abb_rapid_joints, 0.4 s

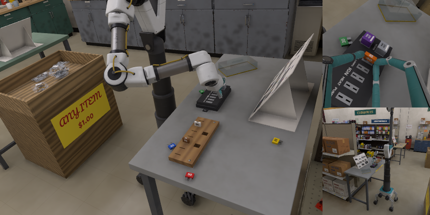R joints 20 46 -36 111 91 -74 30, 419 -85 939, -15 73 -67, 99 14 -8, 19, tips 0 -36 201, 0 1 196, -9 5 200. Torso joints 531. Base. Camera 884 -1143 1636, -52 65 -55, 83 54 -15
MoveAbsJ [19.6,46.0,-36.2,110.5,91.3,-74.3,30.0], vmax, fine, tool0;
g_MoveTo 18.9;
Set_thumb [0.0,-36.1,201.4];
Set_index [0.5,1.2,196.4];
Set_middle [-9.1,4.8,199.9];
Set_torso [531.1];
Set_base [0.0,0.0,0.0];

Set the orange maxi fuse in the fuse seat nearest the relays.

MoveAbsJ [19.6,45.7,-36.4,109.6,91.1,-74.3,29.3], vmax, fine, tool0;
Set_thumb [0.0,-24.7,200.0];
Set_index [-4.2,-14.0,191.3];
Set_middle [-7.3,4.6,199.4];
Set_base [0.0,-0.2,0.0];
